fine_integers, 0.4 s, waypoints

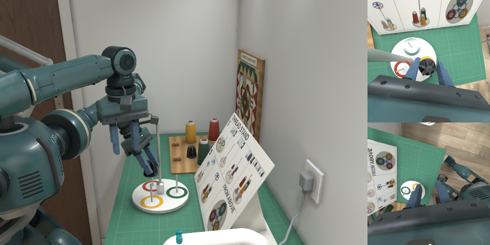R 404 -33 305, 0 0 -100, -71 -71 0, 36. L 393 164 147, 47 -2 -88, -6 -100 -1, 42. Base. Camera 711 -651 605, -23 91 -33, 97 24 -1
40435,-3349,30519,28995,-12031,-23,3617,39256,16382,14710,30413,-886,7562,4219,0,0,0

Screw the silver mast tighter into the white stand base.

40385,-3390,30529,29004,-12148,8,3617,39135,16214,13427,30515,-780,7517,3820,-30,-66,-5
